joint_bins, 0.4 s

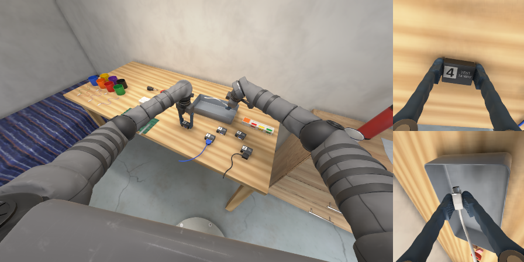R joints 74 14 -79 59 -147 72 -47, 784 -67 892, 54 10 -84, -83 26 -50, 14. L joints 62 20 -59 62 95 -115 50, 652 182 819, 0 0 -100, -37 -93 0, 54. Camera 96 14 1423, 64 12 -76, 18 -98 0

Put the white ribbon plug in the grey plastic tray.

131 102 103 78 145 112 119 73 128 128 128 128 128 128 128 151
